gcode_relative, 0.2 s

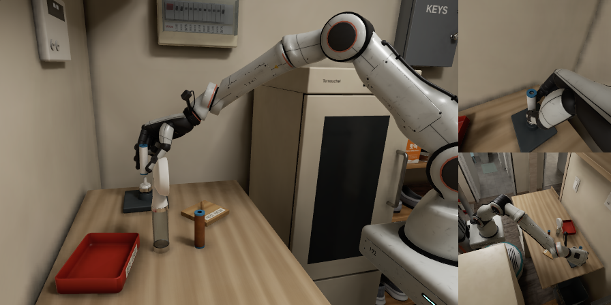R 698 -446 123, 40 40 -82, 75 -66 5, 7, tips 22 46 176, 23 83 178, 9 65 89, -15 61 79, -31 60 72. Base. Camera 653 449 419, -22 -93 -28, -97 23 3

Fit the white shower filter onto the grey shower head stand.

G91 G1 X-0.8 Y-0.6 Z-3.1 A0.0 B0.0 C0.0 S0.0
